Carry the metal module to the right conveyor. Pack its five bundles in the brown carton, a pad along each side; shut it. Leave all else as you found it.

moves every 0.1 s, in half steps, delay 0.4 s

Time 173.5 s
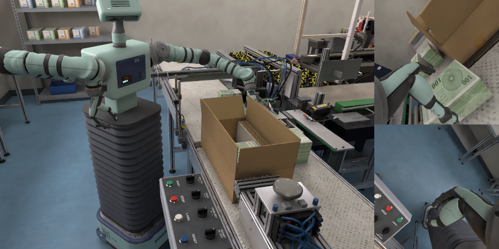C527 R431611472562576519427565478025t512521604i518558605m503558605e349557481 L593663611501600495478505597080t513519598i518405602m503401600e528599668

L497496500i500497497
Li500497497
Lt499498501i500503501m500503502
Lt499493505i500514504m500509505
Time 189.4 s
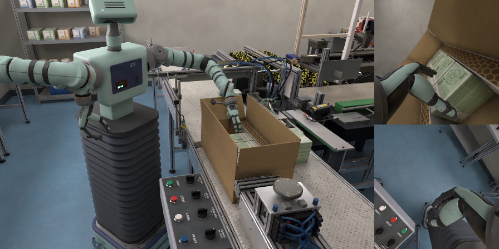C527 R429611453562576519427565478025t512521604i518558605m503558605e347557461 L556653542510597478480524595080t513512603i518412605m503409605e529601642

L499392504
L501402521499490502500
L502418540499478504500
L504448551499470504500
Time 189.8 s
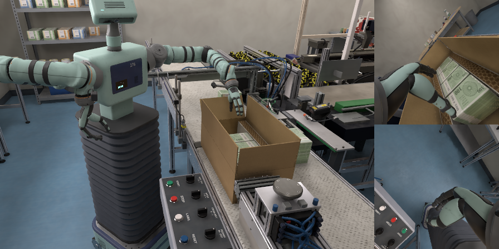C527 R429611453562576519427565478025t512521604i518558605m503558605e347557461 L556630542510597477480524595080t513511603i518411604m503410605e530589644

L505474559499466502500
L505490562498464503500
L507496563499464504500
L506498560500466503500
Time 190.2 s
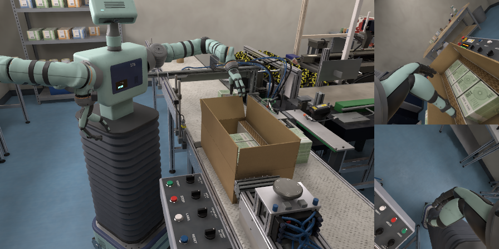C527 R429611452562576519427565478025t512521604i518558605m503558605e347557461 L557611548511597478469524592080t513511603i518411604m503410605e528578649

L506498560500464503500
L506496560498464503500
L505496562498464503500
L505496562500464503500
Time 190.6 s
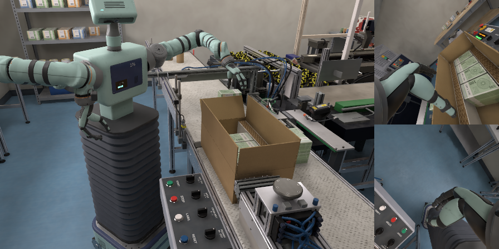C527 R429611453562576519427565478025t512521604i518558605m503558605e347557461 L559609561514597480445524580080t513511603i518411604m503410605e520569658

L505496562500464503500
L505498562499464504500
L505498562499464504500
L506496560500464503500
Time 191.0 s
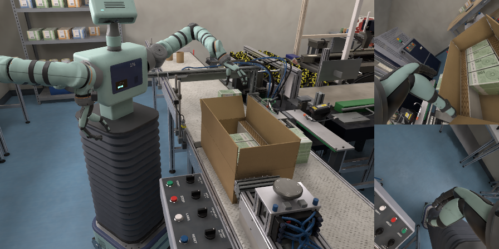C527 R429611453562576519427565478025t512521604i518558605m503558605e347557461 L561609575517597483425524562080t513511603i518411604m503410605e511561665

L506496558500468503500
L502496537499480502500
hold
hold
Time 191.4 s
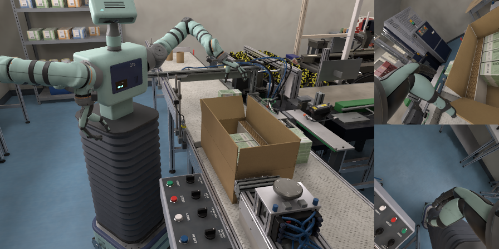C527 R429611453562576519427565478025t512521604i518558605m503558605e347557461 L562609588518597487410522538080t513511603i518411604m503410605e503554668

hold
hold
hold
L499498502
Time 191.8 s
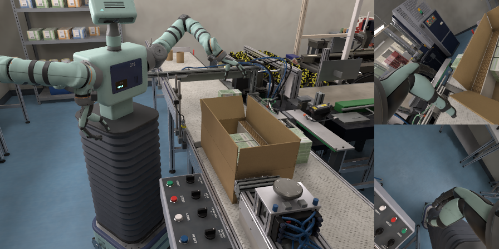C527 R429611453562576519427565478025t512521604i518558605m503558605e347557461 L563609594519598489406521527080t513511603i518411604m503410605e499550669

hold
L499498502
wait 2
L502494527500484503500e491498505
L504492554500468503500
L505494562500464503500
L505496562499464504500
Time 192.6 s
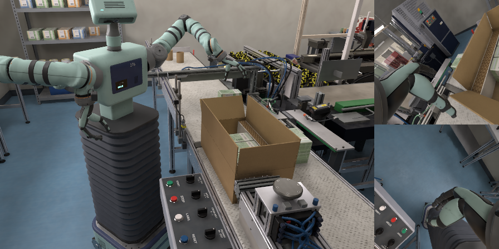C527 R429611453562576519427565478025t512521604i518558605m503558605e347557461 L563609594519598489406521527080t513511603i518411604m503410605e499550669

L505496562499464502500
L505496562499464502500
L506496560500464503500
L508496562499464504500
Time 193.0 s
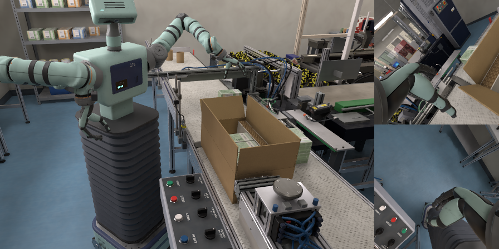C527 R429611453562576519427565478025t512521604i518558605m503558605e347557461 L565609605518598493402519506080t513511603i518411604m503410605e496548670

L506496560499464504500
L505496562500464503500
L505496562500464503500
L507496563500462503500
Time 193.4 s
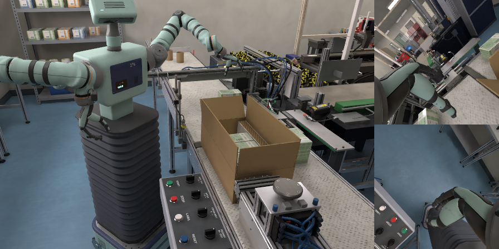C527 R429611453562576519427565478025t512521604i518558605m503558605e347557461 L566609619518598497404517478080t513511603i518411604m503410605e492545670

L508498562500464503500
L506496560499464502500e503502500
L506496560499464502500
L506496560499464504500
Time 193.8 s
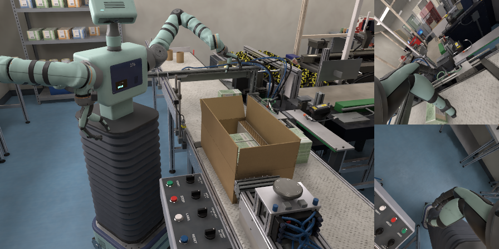C527 R429611453562576519427565478025t512521604i518558605m503558605e347557461 L568608632515599500413514452080t513511603i518411604m503410605e489542669

L506498560499464504500
L508496562500464503500
L507496563500464503500
L506496560500464503500
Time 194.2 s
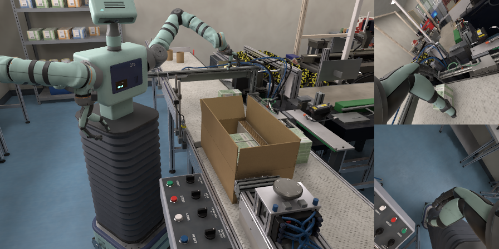C527 R429611453562576519427565478025t512521604i518558605m503558605e347557461 L570608646513599503429511430080t513511603i518411604m503410605e490542669

L506496560500464503500
L506496560499464502500
L506496560499466502500
L505498562500466503500
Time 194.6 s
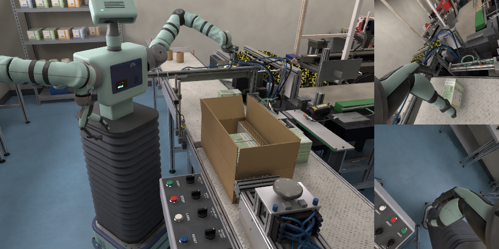C527 R429611453562576519427565478025t512521604i518558605m503558605e347557461 L572608659509600505451508413080t513511603i518411604m503410605e492542668

L505496562500464503500
L506496560500464503500
L508496562500464503500
L506496560500466503500
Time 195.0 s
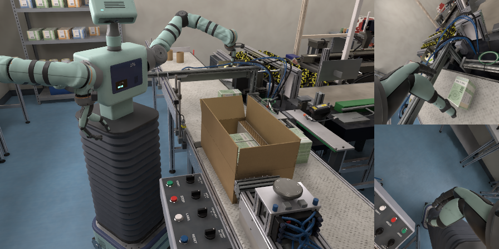C527 R429611453562576519427565478025t512521604i518558605m503558605e347557461 L574608673505600505476506403080t513511603i518411604m503410605e495545668

L506496555500468503500
L505496546500474503500
L501498526500486500500
L498498506501496498500
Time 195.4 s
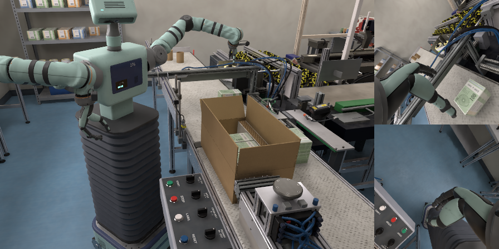C527 R429611453562576519427565478025t512521604i518558605m503558605e347557461 L575608687501600505504505400080t513511603i518411604m503410605e501551667

hold
L496494499
L497500500t500502499i500498499m500498499
L499524502t500508496i500492496m500492496
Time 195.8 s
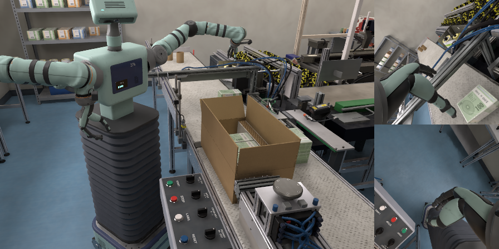C527 R429611453562576519427565478025t512521604i518558605m503558605e347557461 L576608694498600504519504402080t513511603i518411604m503410605e507558667

L499552502t500509495i500492495m500492495
L497578500
L497594500i500497498m500497498
L497600500
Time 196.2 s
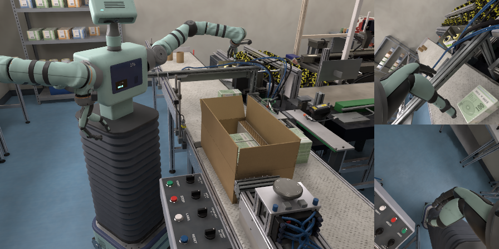C527 R429611453562576519427565478025t512521604i518558605m503558605e347557461 L576609694499600505519505402080t513512602i518410603m503409604e507558667

L496600502501502498500t499500499
L496598502
L497592500
L497574500
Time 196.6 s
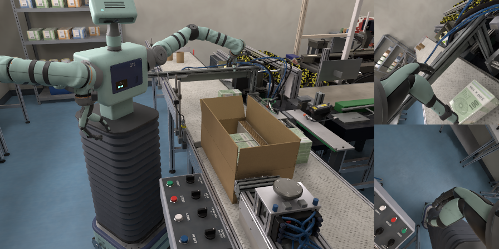C527 R429611453562576519427565478025t512521604i518558605m503558605e347557461 L576628695498600505519505402080t513520599i518402599m503402600e509563668

L497552500
L497524500
hold
hold
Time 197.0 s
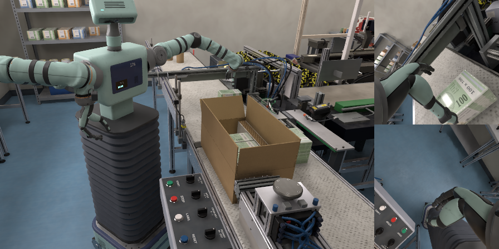C527 R429611453562576519427565478025t512521604i518558605m503558605e347557461 L576650695499600505518505402080t513519598i518402599m503401600e513574668

hold
L497496500
L497504500
L499520502
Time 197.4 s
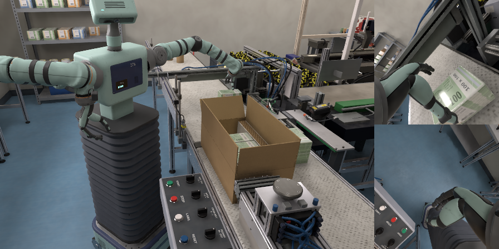C527 R429611453562576519427565478025t512521604i518558605m503558605e347557461 L576655695499600505518505402080t513519598i518402599m503401600e514579667

L500530500
L498532499500502500500
L497530500
L497528500e509518492
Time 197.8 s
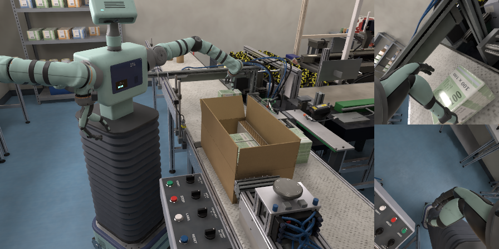C527 R429611453562576519427565478025t512521604i518558605m503558605e347557461 L576656695499600506518506402080t513519598i518402599m503401600e514579667

L498520499
L498506499
hold
hold
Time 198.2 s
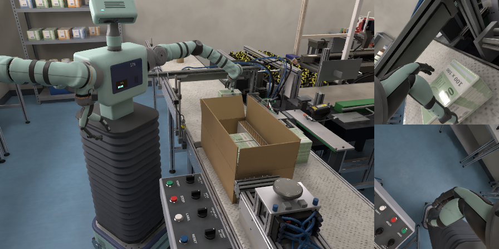C527 R429611453562576519427565478025t512521604i518558605m503558605e347557461 L576664695499600505517506402080t513519598i518402599m503401600e515585666

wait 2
Lt500496503i500505503m500505503
Lt500490505i500511506m500511505
Lt500490506i500511506m500512505
Li500512504m500511503
Lt500498501i500511502m500510501
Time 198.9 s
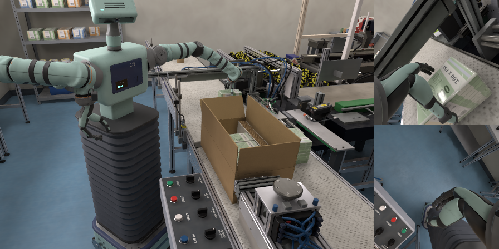C527 R429611453562576519427565478025t512521604i518558605m503558605e347557461 L576666695499600505517506402080t513519598i518402599m503401600e516586665

Lt501501499i500498499m500512500
Lt501500499i500497499m500503500
Lt500489503i499505501m500500501
Lt499487504i499509502
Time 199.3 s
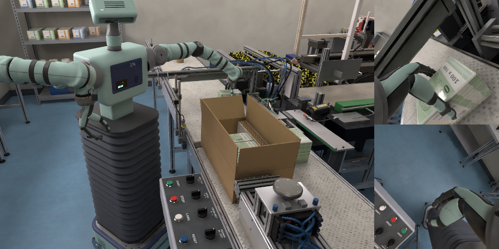C527 R429611453562576519427565478025t512521604i518558605m503558605e347557461 L576666695499600505517506402080t512513602i518412605m503413605e516586665

Li500509502m500501500
Lm500504500
hold
Lt501490503
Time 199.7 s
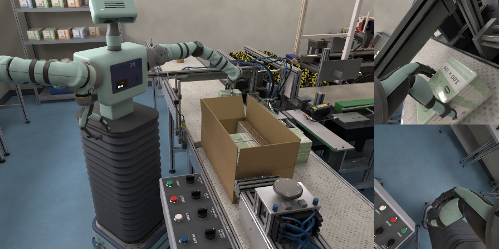C527 R429611453562576519427565478025t512521604i518558605m503558605e347557461 L576666695499600505517506402080t513513602i518414605m503418605e516586665

Lt500495502i500503501m500502500
Lt500499500i500499500m500499500
Lt500499500i500499500
Lt500501500i500499500m500498500
Li500498500m500497500
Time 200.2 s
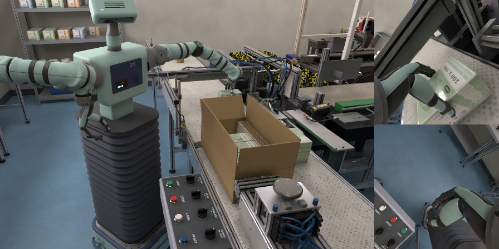C527 R429611453562576519427565478025t512521604i518558605m503558605e347557461 L576666695499600505517505402080t512511603i518416605m503417606e516586665

Lt500502500i500498500m500496500
Lt501505497i500492496m500491497
Lt501507496i500491495m500491497
Lt502505496i499489494m500493497
Lt502503497i500494496
